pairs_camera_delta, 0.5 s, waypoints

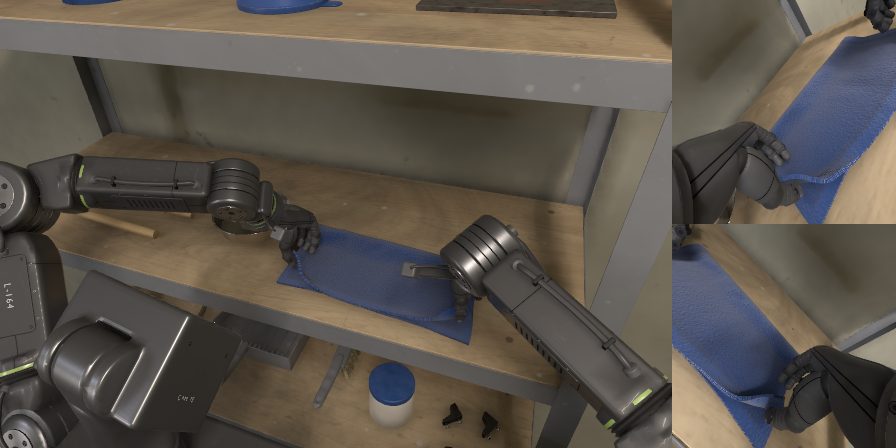R 185 117 701, 5 80 60, 30 -58 76, 32, tips 13 17 104, 17 62 105, 4 62 105, -10 62 102, -23 63 92. L -59 52 808, 5 80 60, -65 48 -59, 31, tips 12 -18 104, 18 -61 106, 3 -61 105, -10 -61 103, -24 -62 92. Camera 558, -5 -80 -60

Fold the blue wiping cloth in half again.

R: position x=-15 y=+18 z=-27 rotation rx=+0.3 ry=-4.9 rz=-3.5 grip=+1 thumb thumb_x=+0 thumb_y=+1 thumb_z=+0 index index_x=+0 index_y=+1 index_z=+0 middle middle_x=-1 middle_y=+0 middle_z=+0 ring ring_x=+0 ring_y=+0 ring_z=+0 little little_x=+0 little_y=+0 little_z=+0 | L: position x=-13 y=+10 z=-26 rotation rx=+1.0 ry=+10.8 rz=+6.4 thumb thumb_x=+0 thumb_y=+0 thumb_z=+0 index index_x=+0 index_y=+0 index_z=+0 middle middle_x=+0 middle_y=+0 middle_z=+0 ring ring_x=+0 ring_y=+0 ring_z=+0 little little_x=+0 little_y=+0 little_z=+0
